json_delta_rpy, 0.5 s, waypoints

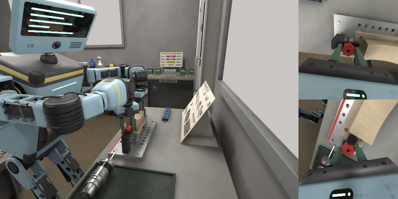R 452 6 127, 0 0 -100, 73 68 0, 39. L 454 262 127, -1 1 -100, -10 -99 0, 39. Base. Camera 714 -667 508, -21 93 -32, 98 21 -2

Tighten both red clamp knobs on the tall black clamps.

{"right": {"position": {"x": 0.1, "y": 0.6, "z": 0.8}, "rotation": {"roll": 0.0, "pitch": 0.0, "yaw": -64.6}, "grip": 0.27}, "left": {"position": {"x": -0.4, "y": 0.0, "z": 0.3}, "rotation": {"roll": -0.5, "pitch": -0.2, "yaw": -64.7}, "grip": 0.26}, "base": {"forward": -0.2, "left": -0.1, "turn_left": 0.0}}
